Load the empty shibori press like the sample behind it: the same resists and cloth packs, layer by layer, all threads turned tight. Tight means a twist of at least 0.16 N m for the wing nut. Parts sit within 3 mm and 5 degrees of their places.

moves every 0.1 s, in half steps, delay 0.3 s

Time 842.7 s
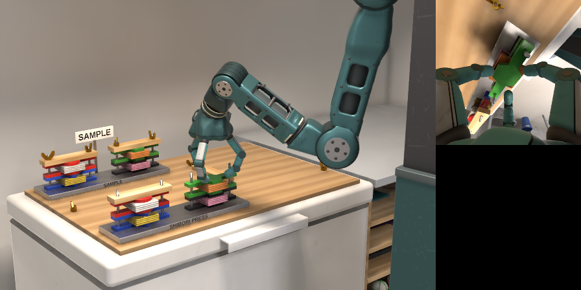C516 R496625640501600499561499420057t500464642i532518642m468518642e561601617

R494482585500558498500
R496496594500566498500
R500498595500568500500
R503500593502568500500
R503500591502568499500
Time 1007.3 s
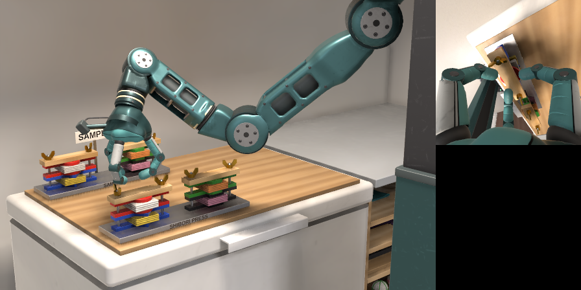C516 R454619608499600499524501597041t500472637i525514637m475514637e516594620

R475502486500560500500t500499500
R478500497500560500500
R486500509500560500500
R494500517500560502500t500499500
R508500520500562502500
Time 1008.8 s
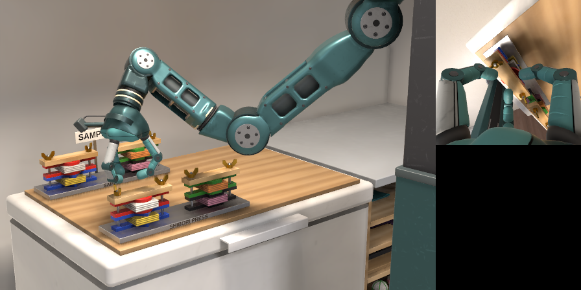C516 R453618609499600500538501593041t500471636i525514637m475514637e516595620

R481510477500560498500
R482500481500578500500t500499500
R484500490500582502500
R489500502500582502500
R492496506500572500500t500499501
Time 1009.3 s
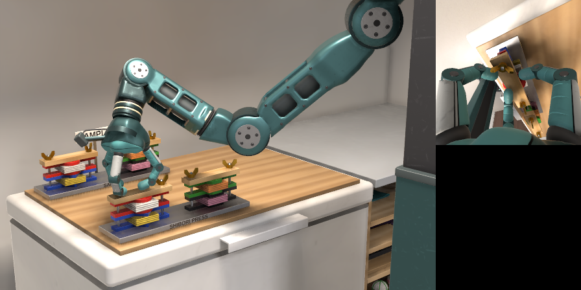C516 R452624605501600500540500592040t500472636i525514637m475514637e518596617

R494484509500528500500
R492472506502478500500
R492472500500438500500
R494480490500414500500t500501499
R495494485500404500500
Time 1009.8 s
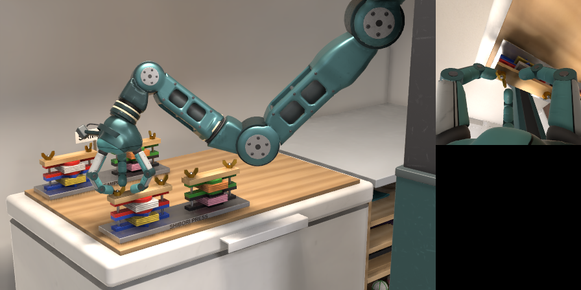C516 R450623605500600500580500560042t500470637i525514637m475514637e520599615

R495508485500410500500
R498524491498442500500
R499532498
R502526500
R502514500
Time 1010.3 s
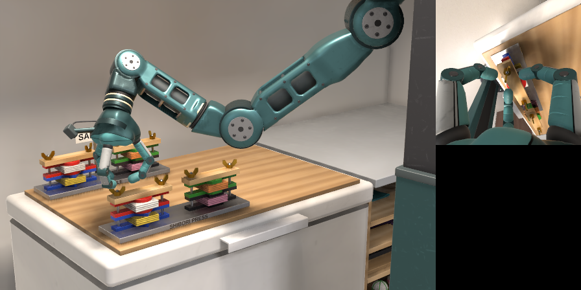C516 R448619603500600501522499598041t500471636i525514637m475514637e512590617

hold
R500502500
hold
hold
hold
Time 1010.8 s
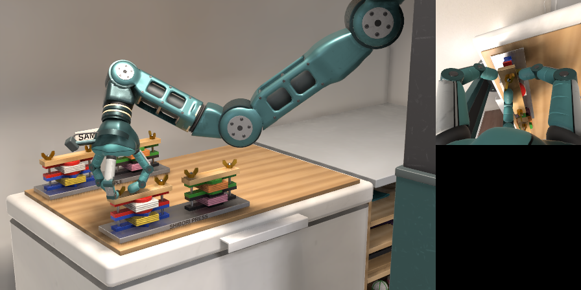C516 R448624602500600500512500599041t500471636i525514637m475514637e512590617

hold
hold
R500500502
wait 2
R500498500
hold
Rt500505500i495497500m505497500
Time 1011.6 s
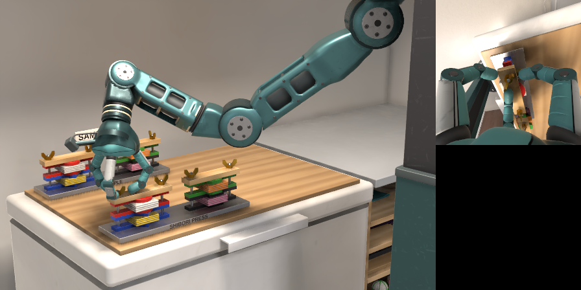C516 R448625603500600500513500599041t500471636i525514637m475514637e512590617

hold
hold
Rt500503500i495497499m505497499
Rt500503500i495497499m505497499
Rt500503500i495497500m505497500
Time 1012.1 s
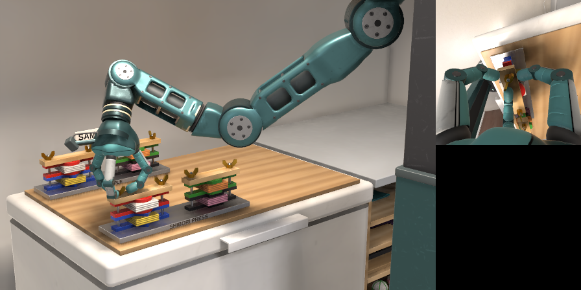C516 R448624602500600500513500599031t500476636i521512637m480512637e512590617

Rt500504500i496498500m504498500
Rt500504500i496498500m499500500
Rt500504500i496498500
Rt500504500i496498500
Rt500504500i496498500
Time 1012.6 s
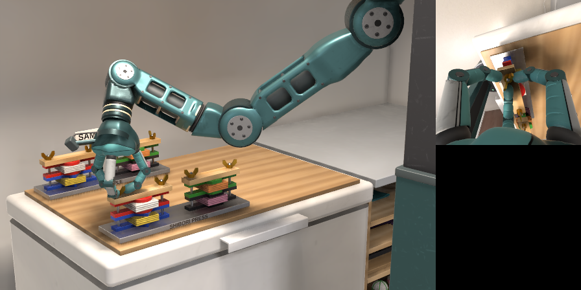C516 R448624603500600500513500599021t500480637i515509636m484509637e512590617

Rt500505500i501500500
Rt500505500
Rt500504497i493496495m507496496
Rt500507493i486492490m513493491
Rt500508493i484491488m514492490
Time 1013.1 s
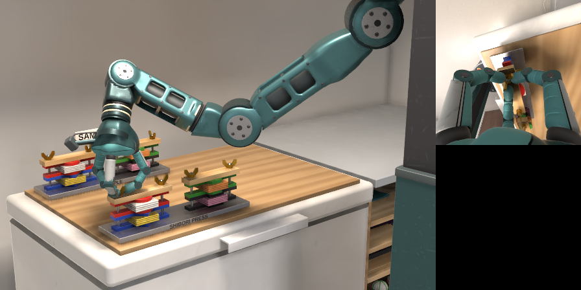C516 R448624602500600500513500599016t500486637i513507637m482510637e512590617

R502500499500508500500t500509493m511494492
R502500499500522500500i486492490m509495494
R500500498500534500500i486492489m510494493
R500500498500540500500t500511492i484491487m512494491
R502500499500540500500t500512491i483490485m514493490
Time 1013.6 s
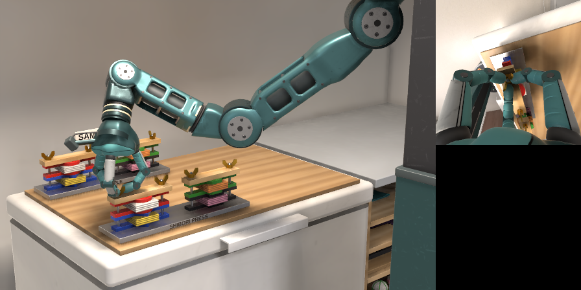C516 R448624603500600500517500599013t500486636i511507636m486508635e512590617

R500500498500540500500t500513490i482489484m514492489
R500500498500540500500i482489484
R500500498500538500500i482489484
R500500498500538500500
R500500498500540500500
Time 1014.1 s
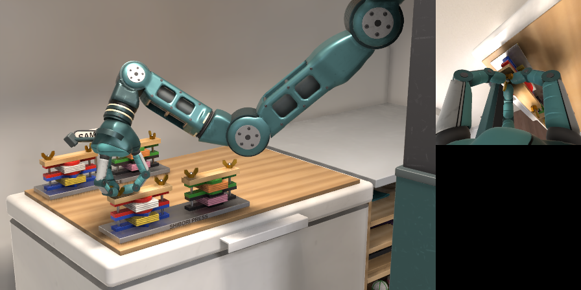C516 R448624603500600500553501585012t500486636i511507636m486508635e517596616

R500500498500540500500
R500500498500540498500
R502500499500540498500
R502500499502540500500i483488484m515492489
R502500499502532500500i483488484m515492489
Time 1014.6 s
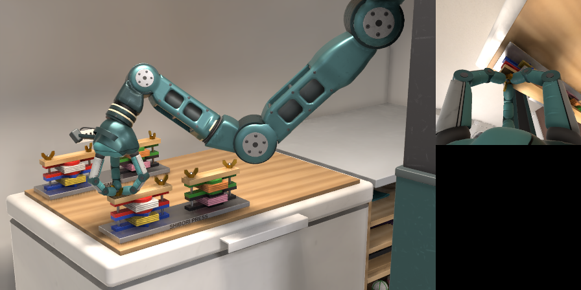C516 R448624603500600499576501565012t500486636i511506636m486508635e519598614

R500500498500518500500i484489485m515492489
Ri484489485
Ri485489485
Ri485489485
Rt500507495i492494493m508496495
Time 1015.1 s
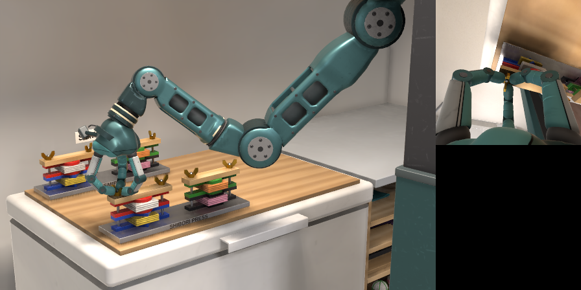C516 R448624603499600499589501545012t500484636i509505636m486508636e521600613

Rt500500499i499500500m501500500
R499498496t500499500i501500500m499500500
R499496496t500498500i502501500m498501500
Rt500498500i503502500m498501500
R497496495t500497500i503502500m497502500
R497490495t500492500i510506501m492505500
R499484498t500488500i514508501m486508500
R498462500t500486504i517510505m481511507
R500428502t500485510i514508510m487508513
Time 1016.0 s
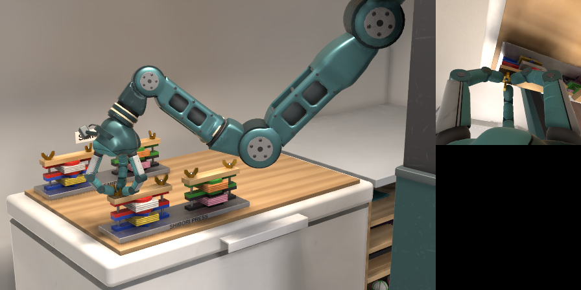C516 R448624603500600499590501544020t500481637i512507636m482510637e521600612

R500404502t500484515i517510515m486508514
R501398502t500483511i516509511m489506508
R502416500t500487505i513508506m490506504
R500446500t500493501m495503501
R500474500500500498500m498501501
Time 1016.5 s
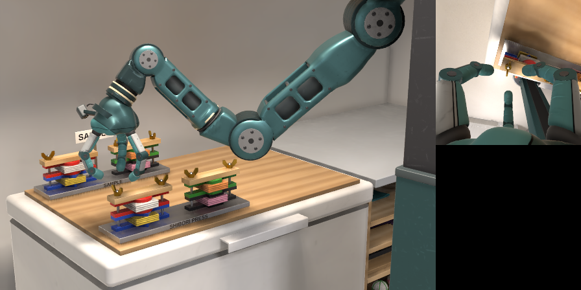C516 R448610602499600500590501544065t500460647i533519646m462522648e516594612

Rt500498500
hold
hold
hold
hold
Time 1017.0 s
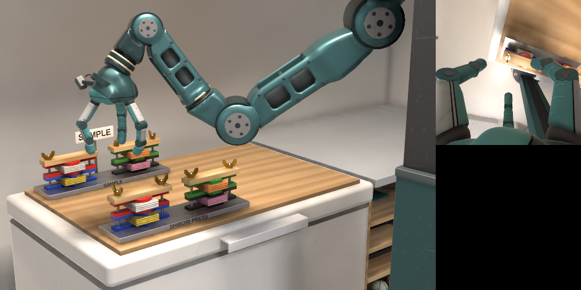C516 R448597603500600500590500544090t500447652i546527652m453527652e510587612

hold
hold
hold
hold
hold
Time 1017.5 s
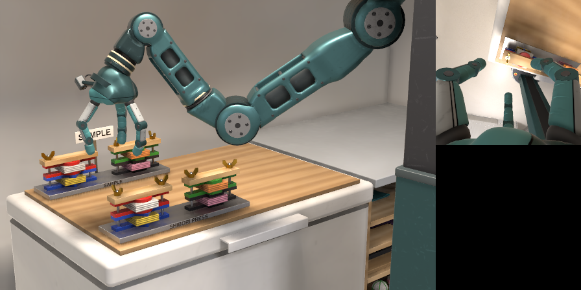C516 R448597603500600500590500544091t500447652i546527652m453527653e510587612

hold
hold
hold
hold
hold
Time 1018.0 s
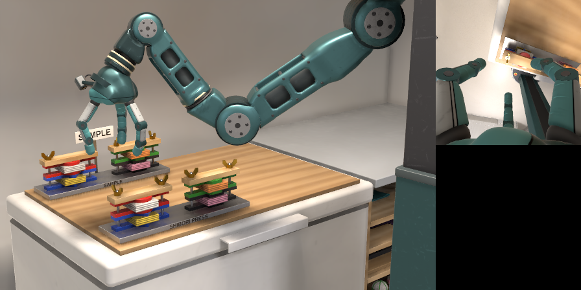C516 R448597603500600500590500544091t500447652i546527652m453527653e510587612

done
